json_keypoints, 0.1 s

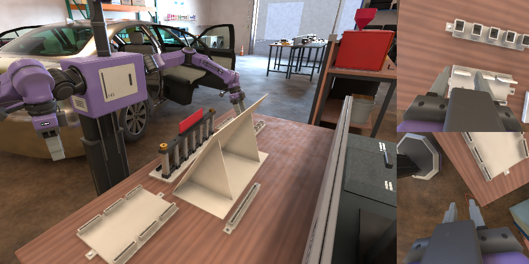R 370 -430 211, 0 0 -100, 91 -42 0, 29. L 553 488 67, 37 0 -93, -2 -100 0, 56. Base. Camera 992 -650 537, -49 75 -45, 84 54 -1
{"right": {"points": [369.7, -430.1, 331.3, 347.7, -419.6, 211.3, 392.6, -440.4, 211.4]}, "left": {"points": [509.2, 487.9, 178.2, 552.8, 449.6, 66.5, 554.0, 525.9, 66.8]}, "base": [0.0, 0.0, 0.000]}

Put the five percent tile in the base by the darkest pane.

{"right": {"points": [369.9, -429.8, 331.1, 347.9, -419.3, 211.0, 392.7, -440.2, 211.2]}, "left": {"points": [510.0, 485.8, 156.1, 553.6, 447.4, 44.3, 554.8, 523.8, 44.7]}}
